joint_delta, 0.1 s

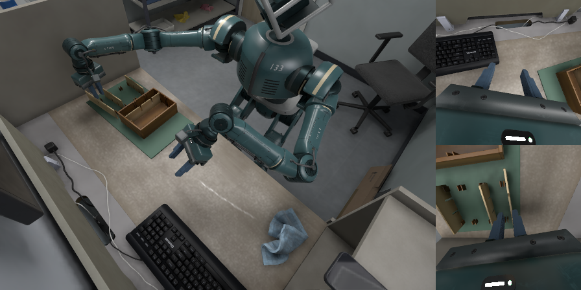R joints 76 54 -54 55 -111 105 -103, 530 -513 110, 0 1 -100, 99 15 0, 18. L joints 76 19 -53 94 -127 90 33, 579 28 219, 56 -29 -77, -46 -89 0, 55. Torso joints 261. Base. Camera 767 301 812, -46 -32 -83, -65 76 6

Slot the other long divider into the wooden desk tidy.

R497492498473491483517500 B500500500
